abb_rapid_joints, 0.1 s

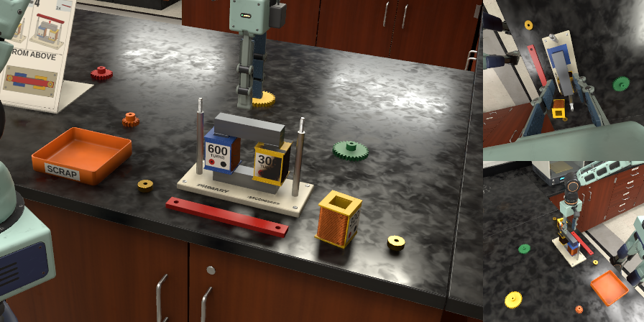R joints -5 28 -5 89 2 63 62, 556 12 209, 0 -1 -100, 88 47 -1, 46. Torso joints 440. Base. Camera -178 -747 649, 60 64 -48, 74 -67 5
MoveAbsJ [-5.0,28.1,-4.7,88.8,2.1,63.3,62.1], vmax, fine, tool0;
g_MoveTo 46.3;
Set_torso [440.4];
Set_base [0.0,0.0,0.0];

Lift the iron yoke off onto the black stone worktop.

MoveAbsJ [-5.0,28.4,-4.7,89.9,2.2,61.6,62.0], vmax, fine, tool0;
Set_base [-0.1,-0.1,0.0];
